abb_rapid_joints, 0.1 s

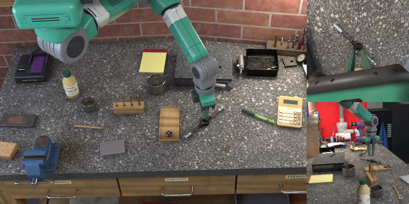R joints -51 95 124 107 -84 -56 -69, 435 45 61, -1 0 -100, 22 -97 -1, 19. Torso joints 458. Base. Camera 383 -1106 1372, -8 68 -73, 100 3 -8
MoveAbsJ [-51.3,94.8,124.2,107.1,-84.2,-56.4,-69.0], vmax, fine, tool0;
g_MoveTo 18.6;
Set_torso [458.4];
Set_base [0.0,0.0,0.0];

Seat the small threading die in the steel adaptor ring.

MoveAbsJ [-50.3,94.7,123.9,105.1,-85.2,-56.4,-67.9], vmax, fine, tool0;
g_MoveTo 6.8;
Set_torso [457.0];
